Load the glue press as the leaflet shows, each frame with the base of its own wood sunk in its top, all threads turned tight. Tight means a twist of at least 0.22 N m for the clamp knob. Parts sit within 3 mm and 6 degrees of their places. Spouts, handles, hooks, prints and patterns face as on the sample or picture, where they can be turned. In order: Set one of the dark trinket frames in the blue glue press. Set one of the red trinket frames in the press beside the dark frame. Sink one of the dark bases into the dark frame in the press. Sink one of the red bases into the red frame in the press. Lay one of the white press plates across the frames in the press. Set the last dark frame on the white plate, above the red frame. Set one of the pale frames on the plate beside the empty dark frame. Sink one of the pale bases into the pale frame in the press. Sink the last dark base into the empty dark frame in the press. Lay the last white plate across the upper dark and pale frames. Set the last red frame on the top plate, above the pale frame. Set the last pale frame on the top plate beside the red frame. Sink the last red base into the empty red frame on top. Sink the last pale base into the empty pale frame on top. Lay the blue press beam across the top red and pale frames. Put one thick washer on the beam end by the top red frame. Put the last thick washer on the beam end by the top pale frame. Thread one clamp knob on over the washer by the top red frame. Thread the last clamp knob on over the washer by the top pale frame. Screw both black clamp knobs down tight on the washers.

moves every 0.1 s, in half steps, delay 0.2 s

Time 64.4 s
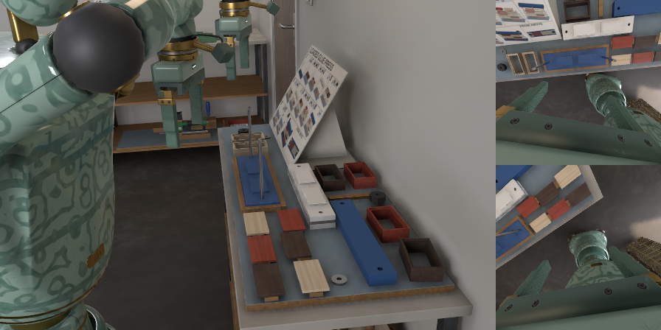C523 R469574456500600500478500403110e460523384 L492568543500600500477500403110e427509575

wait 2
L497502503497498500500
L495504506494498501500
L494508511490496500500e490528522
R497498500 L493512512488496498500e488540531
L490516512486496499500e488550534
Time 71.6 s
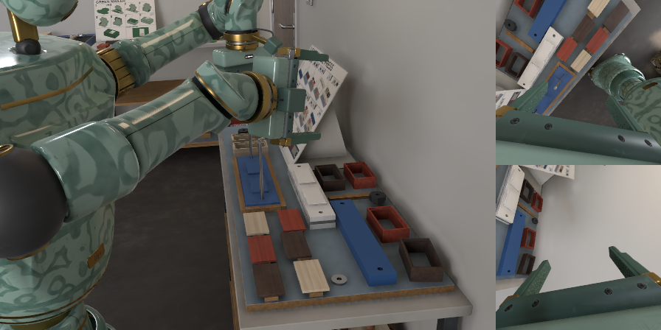C523 R528562435574532559527405517110e446549342 L496578497500600500415500448110e477539565

R485596359494552562500e473514476
R463592367492548561500e472514475
R444580381491542559500e472508477
R435568396492534555500e475510480
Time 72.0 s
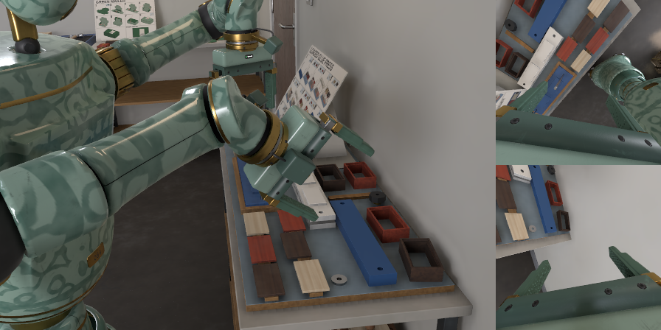C523 R526584404568569526571430500110e440552336 L496578497500600500415500448110e477539565

R427558408491528552500e475508483
R426548420492522548500e478508485
R426534430492518545500e480508487
R430528441493514541500e483510489
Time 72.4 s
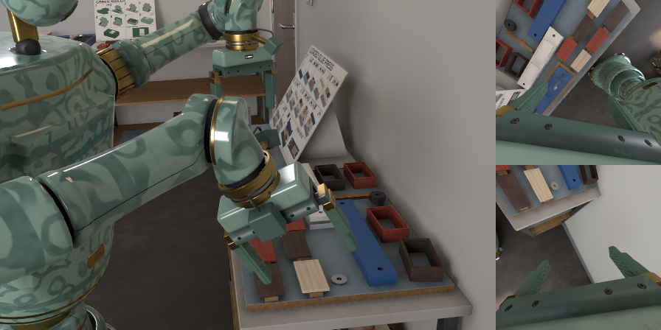C523 R511597383540591509591462485110e434554332 L496578497500600500415500448110e477539565

R436520449495512535500e482504491
R443514456495508529500e482502491
R449510461494506526500e488504493
R458506469495504522500e489504494
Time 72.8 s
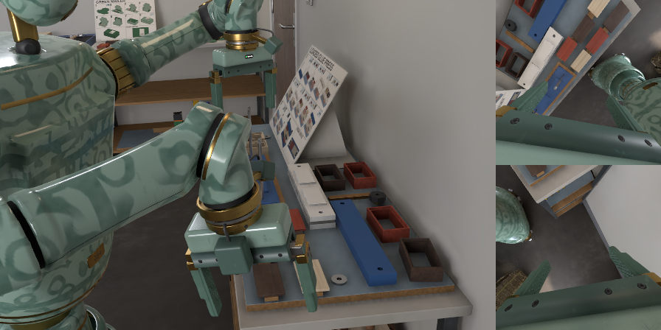C523 R497602372515599503597486478110e429556329 L496578497500600500415500448110e477539565

R468504476497502516500e491502495
R475500483498500512500e493500497
R483500489498500509500e498502499
R492500494e500500500
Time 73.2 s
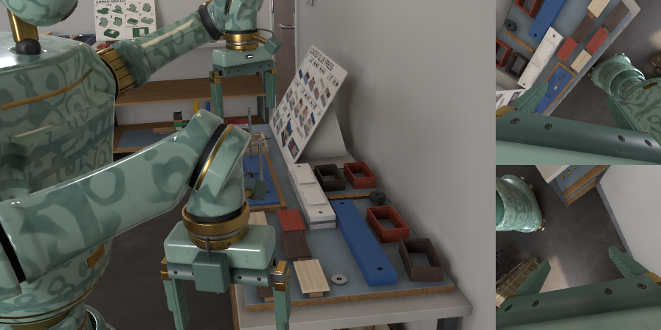C523 R490603366502600500597498477110e427557328 L496578497500600500415500448110e477539565

R497500497500500503500
hold
hold
hold
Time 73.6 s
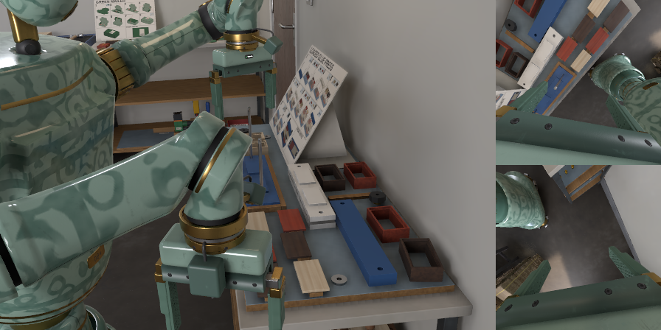C523 R489603365500600500597500477110e427557328 L496578497500600500415500448110e477539565

B500501501
B501506504
B502516510
B503527516
B503537523
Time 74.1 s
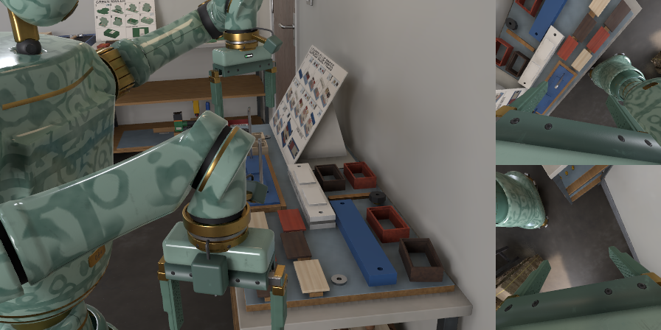C523 R491603369500600500598500478110e430557331 L496578501500600500416500446110e477539570

B504545528
R497498503 B505552532
B505557535
B505560538
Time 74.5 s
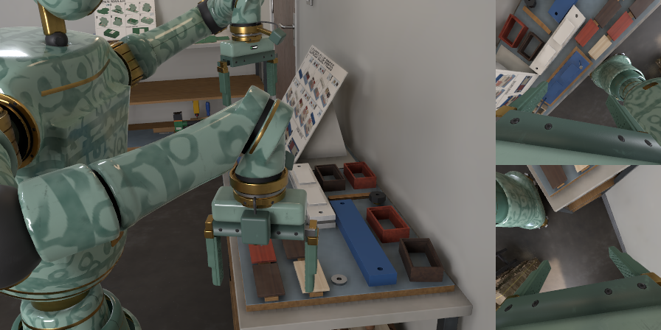C523 R504603397500600500599500486110e446557354 L499578529500600500420500440110e473539596

B505563540
B505563539
B505561537
B505557536
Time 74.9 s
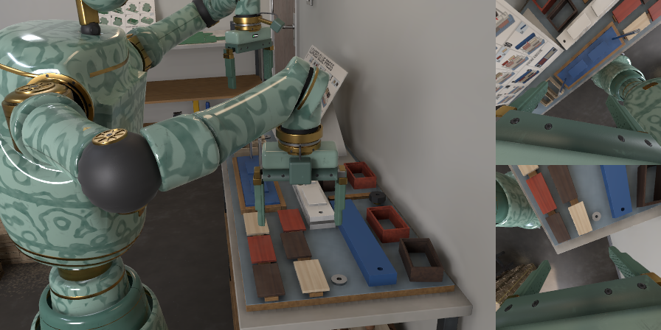C523 R519603439500600500600500498110e467557388 L498578569500600500428500431110e465539632

B504551533
B504544528
B504535522
B503526516
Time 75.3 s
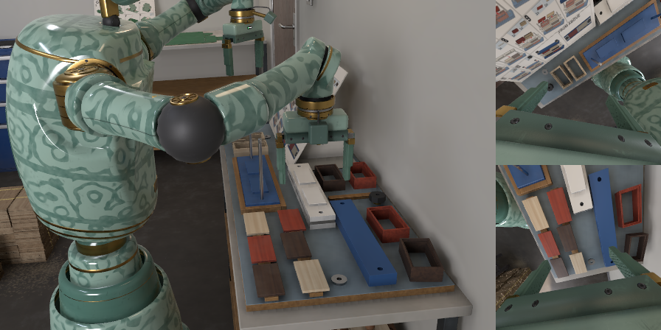C523 R528603477500600500600500509110e480557419 L493578605500600500436500423110e454539661

B501515509
hold
hold
hold
